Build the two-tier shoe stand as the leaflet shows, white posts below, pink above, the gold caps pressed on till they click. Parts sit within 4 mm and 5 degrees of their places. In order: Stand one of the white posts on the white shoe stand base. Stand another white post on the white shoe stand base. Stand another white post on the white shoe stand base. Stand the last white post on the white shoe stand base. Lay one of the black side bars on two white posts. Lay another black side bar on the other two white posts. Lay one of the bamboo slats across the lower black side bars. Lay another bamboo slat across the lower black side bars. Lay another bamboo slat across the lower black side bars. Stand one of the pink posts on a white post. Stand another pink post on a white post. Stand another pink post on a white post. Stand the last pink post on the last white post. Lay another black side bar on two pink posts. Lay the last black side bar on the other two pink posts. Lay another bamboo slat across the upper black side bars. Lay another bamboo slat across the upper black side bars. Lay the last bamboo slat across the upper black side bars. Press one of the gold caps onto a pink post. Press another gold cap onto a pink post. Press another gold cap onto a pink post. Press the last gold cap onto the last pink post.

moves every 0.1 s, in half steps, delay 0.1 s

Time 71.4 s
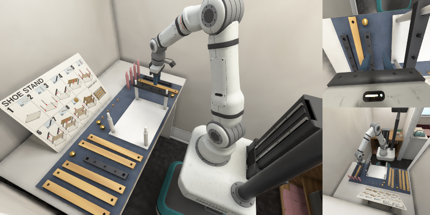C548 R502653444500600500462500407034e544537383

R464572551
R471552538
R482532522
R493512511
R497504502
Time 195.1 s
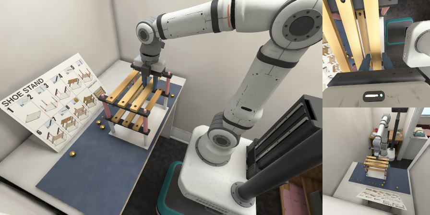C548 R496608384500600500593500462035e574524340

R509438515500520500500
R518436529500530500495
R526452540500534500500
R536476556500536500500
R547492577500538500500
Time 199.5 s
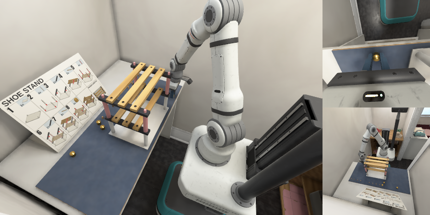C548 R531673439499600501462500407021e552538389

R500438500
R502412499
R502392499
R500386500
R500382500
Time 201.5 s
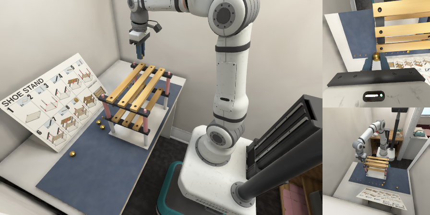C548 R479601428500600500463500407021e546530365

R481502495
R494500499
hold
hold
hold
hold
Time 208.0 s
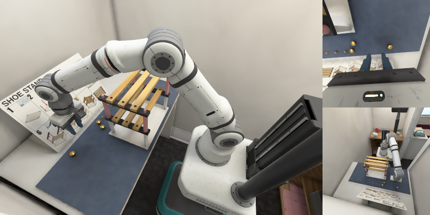C548 R419646348499600500462500407030e506548345

R459578441
R468574452
R479558470
R490538487
R498518497
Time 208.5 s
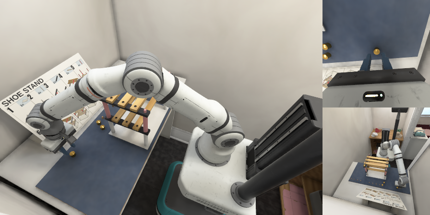C548 R411664335499600500462500407030e493562338

hold
hold
hold
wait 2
R502508499
R503518500
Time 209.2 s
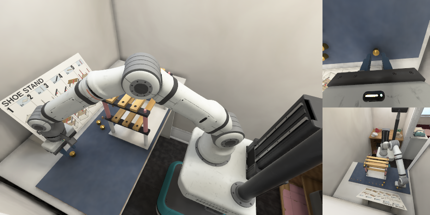C548 R411665335499600500462500407030e493562338

R501530502
R498532501
R500528500
R502520499500500500470
R500510500
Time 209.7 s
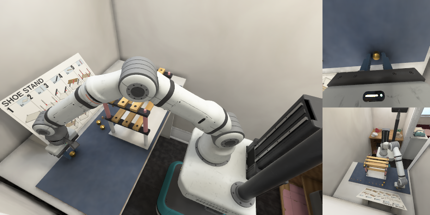C548 R411673335499600500462500407030e491565338

R500504500
R500502500
hold
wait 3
R500490500
R500474500
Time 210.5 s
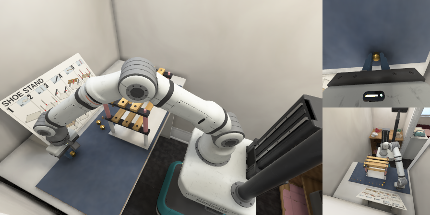C548 R411673335499600500462500407021e491565338

R500446500
R500422500
R502402499
R502394499
R500390500
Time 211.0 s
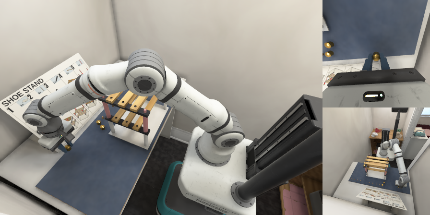C548 R411653335499600500462500407021e497557338

R502390503
R509390508
R519392515
R531398524
R543406532
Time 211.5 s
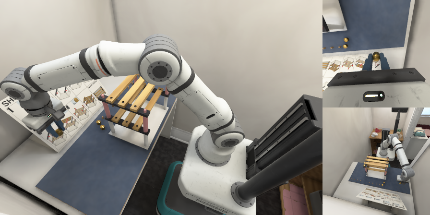C548 R414625338499600500463500407021e506548340

R554416544
R562426551
R569436556
R574446559
R580458564
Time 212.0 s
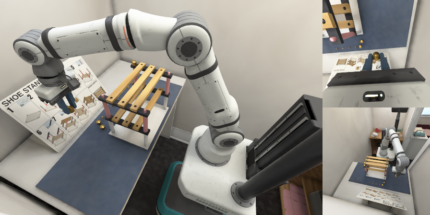C548 R430607351499600500462499407021e523536345

R582468566
R578478561
R569486553
R551494539
R530498525
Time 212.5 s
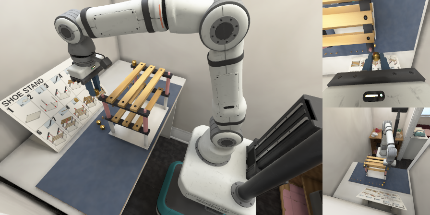C548 R448602365499600500462499407021e538530347

R514500512
R504500505
hold
hold
hold
R500508500
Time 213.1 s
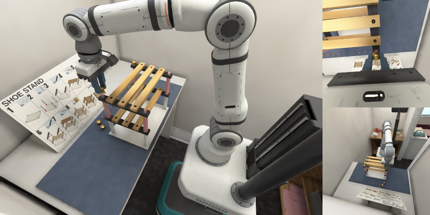C548 R450601367499600500463500407021e541529348

R500516500
R498522501
R498522501
R500524500
R500524500
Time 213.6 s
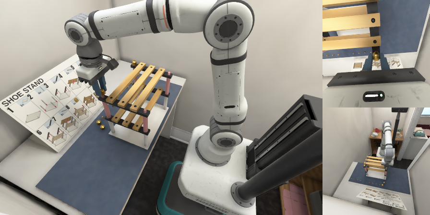C548 R450606367499600500463500407021e540529348

R500524500
R500524500
R500526500
R500532500
R500532500
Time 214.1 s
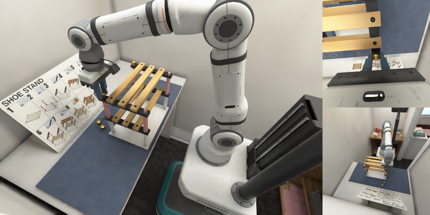C548 R450609367498600500463500407021e539529348

R500532500
hold
hold
R500518500
R500508500
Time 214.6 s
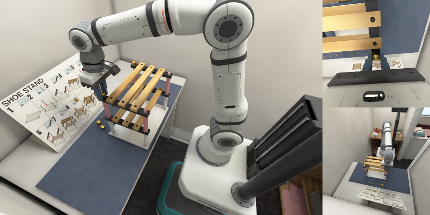C548 R450610367498600500462500407021e539529348

R498500501
R500492500
R500490500
hold
hold
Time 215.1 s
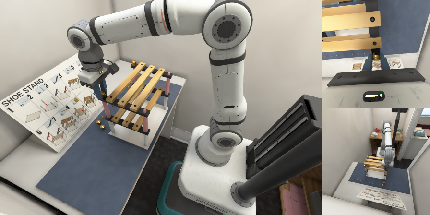C548 R450609367499600500463500407021e540529348

hold
hold
R502502499
R502506499
R500506500
R500502500500500500510
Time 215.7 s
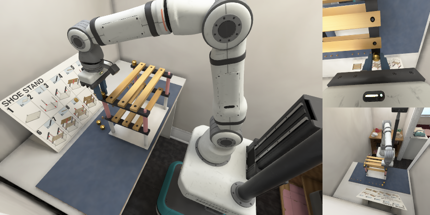C548 R450609367499600500463500407021e539529348

R500500500500500500509
hold
hold
R500498500
R500486500
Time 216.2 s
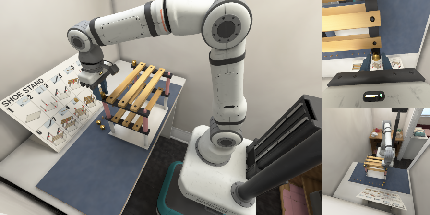C548 R450609367499600500463500407030e539529348

R500470500500504500500
R497442502497512500500
R494424505496520498500
R486444511495526496500
R478486514496530495500
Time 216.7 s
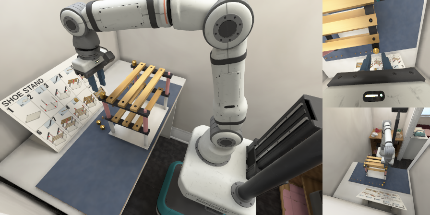C548 R449596368500600498451498413030e539530349

R469536519496532495500
R466570521496534495500
R464594523495532496500
R463606524495528496500
R463610524498524497500
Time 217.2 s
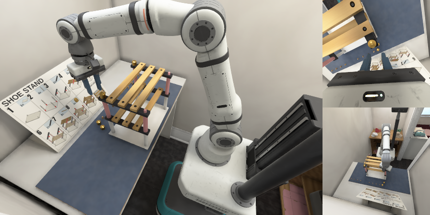C548 R440614374503600493429497430030e526536354

R463612524498524497500
R464610523498526497500
R464610523496528498500
R469610519496526498500
R477610516498524497500
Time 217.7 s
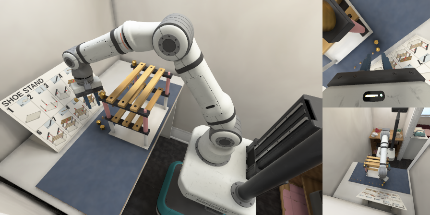C548 R431640379504599490416498446030e513545359

R483606511498520497500
R489596506499518498500
R495572504499512498500
R498544501500508500500
R500520500500504500500
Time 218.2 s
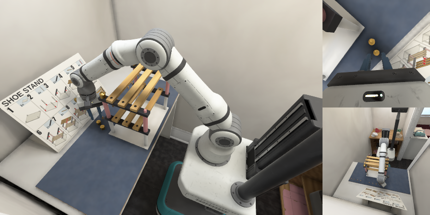C548 R428663381505599487409500459030e502556364

hold
hold
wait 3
R500508500
R500518500
R502530499
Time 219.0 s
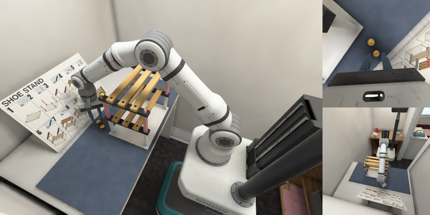C548 R428666381505599487408500461030e500558364

R502534499
R500530500
R500518500500500500470
R500510500
hold
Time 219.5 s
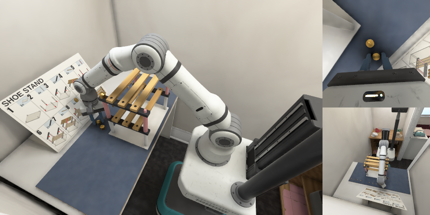C548 R428672381505599487408500461030e498561365

R500502500
hold
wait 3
R500488500
R500472500
R500442500500494500500
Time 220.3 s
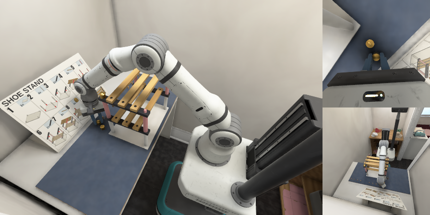C548 R428671381505599487408500461021e499560365

R500418500500488500500
R500398500500484500500
R502390499500484500500
R503384500500482500500
R501384502500482500500
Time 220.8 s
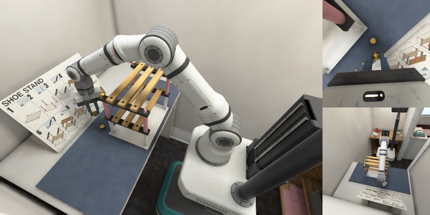C548 R428648381506599488413499451021e507551362

R501386502499482498500
R500388500499482498500
R502386499500482500500
R503386498500482500500
R515388493500480500500
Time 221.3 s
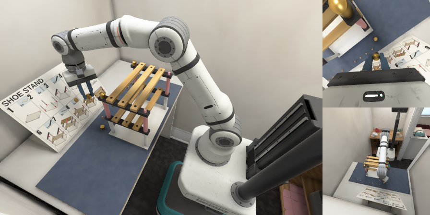C548 R428622381508599489421499438021e511546360

R530396487502478499500
R554410475502478499500
R573426464500480500500
R590448456499482498500
R597466452499482498500
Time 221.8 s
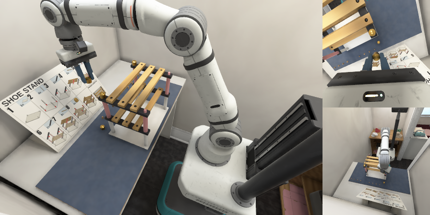C548 R441596375509599491435500424021e527535354

R602482451499482498500
R603492450500482500500
R603502450500482500500
R603512450499482498500
R602522451499482498500
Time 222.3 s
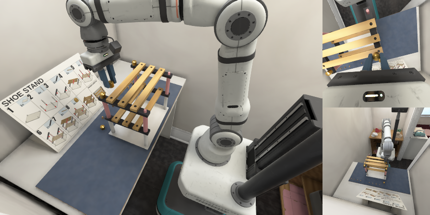C548 R467593362511599493448500414021e553525345

R597528452499484498500
R591530454500484500500
R581528460500486500500
R559520472500490500500
R536512482499494498500
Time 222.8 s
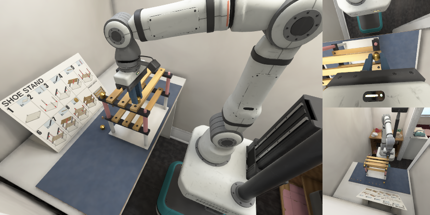C548 R488599352512599495460500408021e572524342

R515506493
R503502498
R500500500
hold
hold
R500510500502498499500
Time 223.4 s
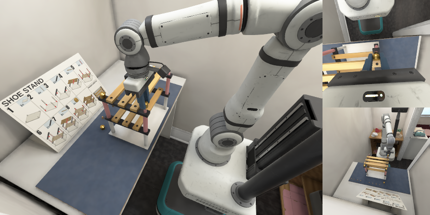C548 R493601350512599494462499407021e576524341

R500520500
R500526500
R500526500
R500526500
R500526500
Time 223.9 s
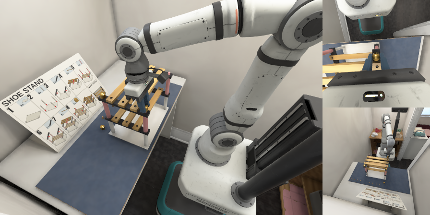C548 R493607350513599495463500407021e574524341

R500526500
R503524500
R500526500
R500526500
hold
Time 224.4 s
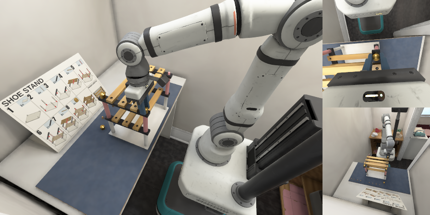C548 R493609350512599495463500407021e574523341

hold
R500514500
R500506500
R500498500
R500492500
R500490500
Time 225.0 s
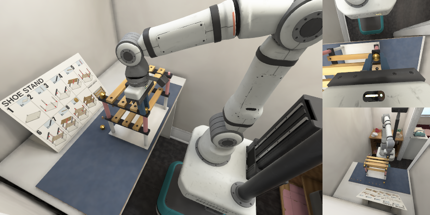C548 R493609350513599495463500407021e574524341

hold
R500496500
hold
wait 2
R500502500
R500506500
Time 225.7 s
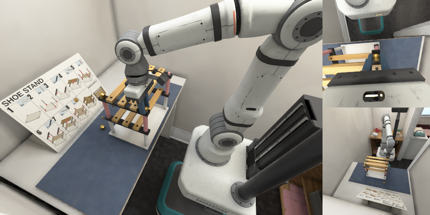C548 R493608350513599495463500407021e574524341

R502508499
R502504499500500500510
R500500500500500500509
R500500500
hold
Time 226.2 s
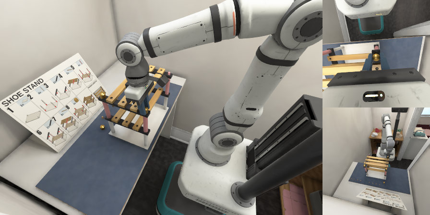C548 R493609350513599495463500407028e574524341

R501498502
R500486500
R500470500
R500444500
R497418502
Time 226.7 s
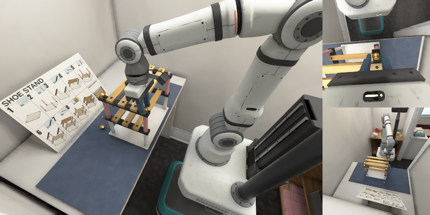C548 R493605350513599495463500407030e576524341

R483404508
R467406513500504500500
R448428521496516498500
R437452526494530495500
R420474534492536493500
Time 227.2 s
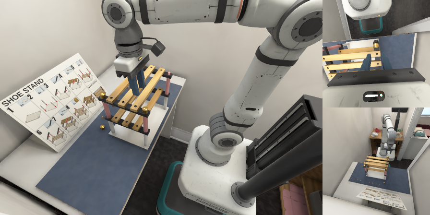C548 R487585352513599494459499409030e572524341

R404490539491538495500
R398504541491538495500
R398516541492538493500
R404528539494538492500
R405538538494538492500
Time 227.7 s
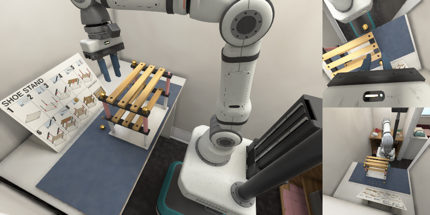C548 R462583362515597481429497430030e540529350

R410550537492538493500
R413560535492538493500
R425576531494536492500
R438590525495530494500
R459602516498516497500
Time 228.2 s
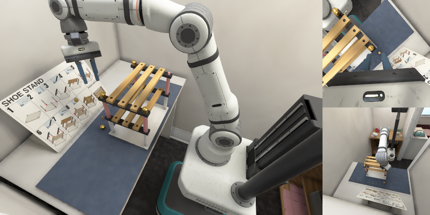C548 R440598371514594470410500456030e519541360

R477608510
R490614503
R496616501
R500616500
R502614499
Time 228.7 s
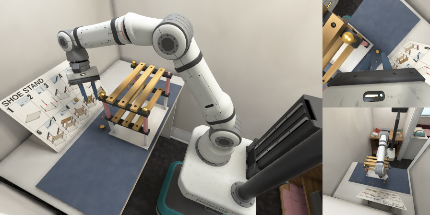C548 R435624373513594469408500460030e512546362

R500614500
R500614500500502500500
R501608502
R501594502
R500568500
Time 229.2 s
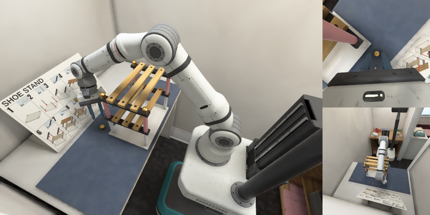C548 R435656373513594468408500461030e503556365

R502542499
R500520500
hold
hold
hold
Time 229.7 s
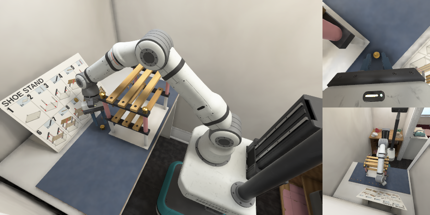C548 R435664373513594469408500461030e501558366

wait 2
R502508499
R502518499
R500530500
R500534500
R500528500
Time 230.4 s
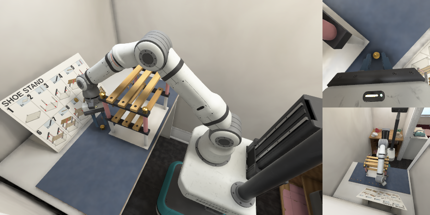C548 R435669373513594469408500461030e499560367

R500518500500500500470
R502510499
R502506499
hold
hold
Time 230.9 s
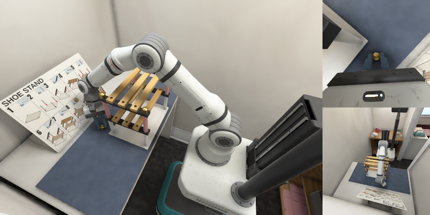C548 R435672373513594468408500461021e498561367

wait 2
R500490500
R500472500
R500440500
R503412500
R502392499
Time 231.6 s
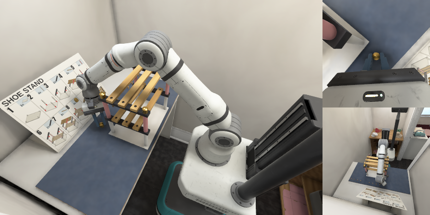C548 R435664373513594469408500461021e500559366

R500384500
R500380500
R501380502
R504382502
R508384504
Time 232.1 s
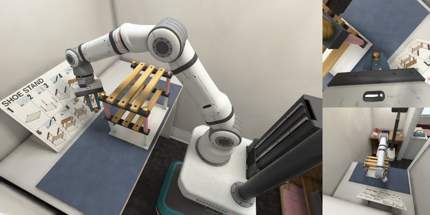C548 R435631373513594469408500461021e511547362

R522386508500498500500
R539392515500494500500
R561404526500484500500
R578420535500474500500
R593440542499468498500
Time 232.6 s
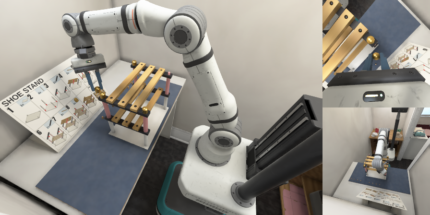C548 R447605379516594470412499452021e524538361

R603454544499468498500
R607466546500470497500
R610474546502470499500
R611484548502468499500
R612490550500468500500
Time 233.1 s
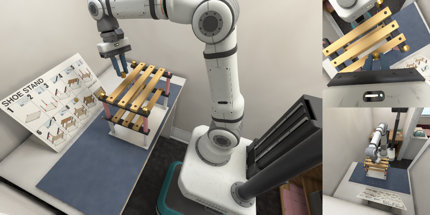C548 R474597390523594476429500430021e541530359

R611498551499470498500
R611504551500470497500
R611512551502470499500
R609516549502470499500
R605516547502472499500
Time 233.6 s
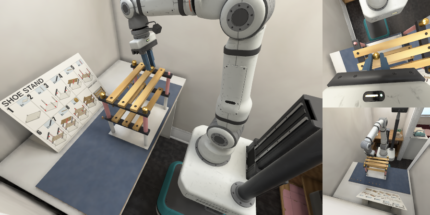C548 R502598403529594482449500414021e556526355

R592516543502474499500
R567512531502480499500
R542508521500488500500
R519504511500494500500
R506502505
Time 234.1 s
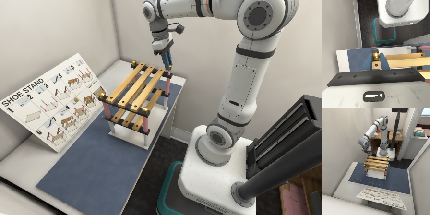C548 R518600410531594487462500408021e562525352

hold
hold
hold
R500508500
R500516500500500497500
R500522500
